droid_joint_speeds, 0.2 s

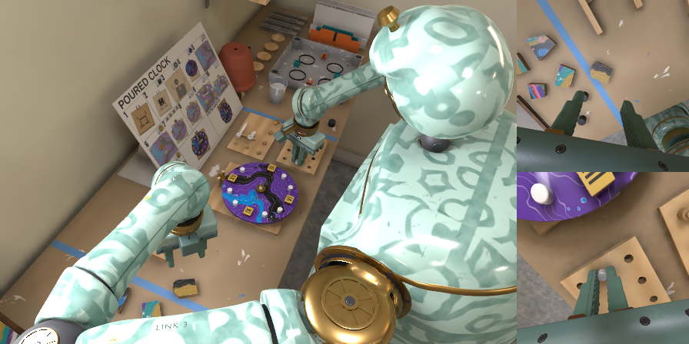R joints 60 67 -84 120 89 -88 1, 357 -308 26, -1 -1 -100, 99 -17 -1, 11. L joints 94 47 -97 129 113 -102 80, 364 172 157, 1 0 -100, -56 -83 -1, 50. Torso joints 336. Base. Camera 79 463 867, 31 -59 -75, -84 -54 9

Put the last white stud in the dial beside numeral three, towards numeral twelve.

[0.03, 0.02, 0.01, 0.03, 0.05, -0.04, 0.02, 0.93, 0.00, 0.00, 0.00, 0.00, 0.00, 0.00, 0.00, 0.55, 0.000, 0.000, 0.000, 0.00]
